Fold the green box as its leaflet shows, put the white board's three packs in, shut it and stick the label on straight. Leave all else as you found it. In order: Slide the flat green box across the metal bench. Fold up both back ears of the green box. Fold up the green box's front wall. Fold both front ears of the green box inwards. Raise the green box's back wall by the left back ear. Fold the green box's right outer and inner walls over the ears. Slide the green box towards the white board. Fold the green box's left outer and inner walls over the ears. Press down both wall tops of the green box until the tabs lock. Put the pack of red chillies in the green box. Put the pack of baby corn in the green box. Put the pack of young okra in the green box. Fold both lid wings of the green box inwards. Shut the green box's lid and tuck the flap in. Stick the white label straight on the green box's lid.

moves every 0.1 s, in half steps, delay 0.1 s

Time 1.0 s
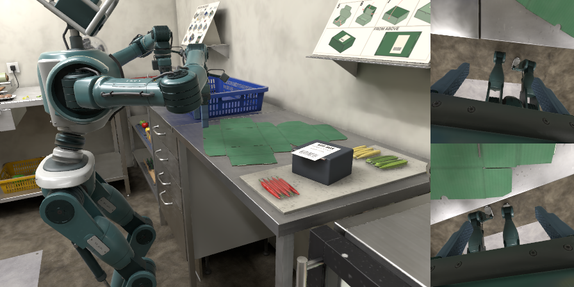C519 R483572512500600500524500403110e475534439 L447557582501600500524500403110e416516649

hold
R500494500 L500494500
R500480500e500482500 L500480500e500482500
R500464500e500464500 L500464500e500464500
R500456500e500456500 L500458500e500456500
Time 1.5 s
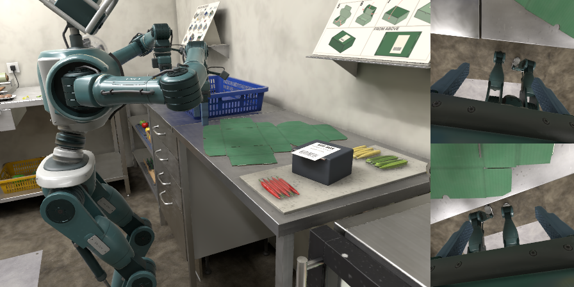C519 R484569512500600500524500403110e475532439 L447554582501600500524500403110e416514649

R500462500e500460500 L500464500e500460500
R500474500e500472500 L500474500e500472500
Re500488500 Le500488500
hold
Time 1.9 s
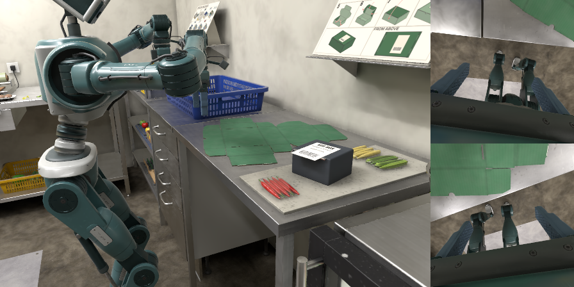C519 R483562512500600500524500403110e475524439 L447547582501600500524500403110e416506649

hold
hold
hold
B500497501
B500492504
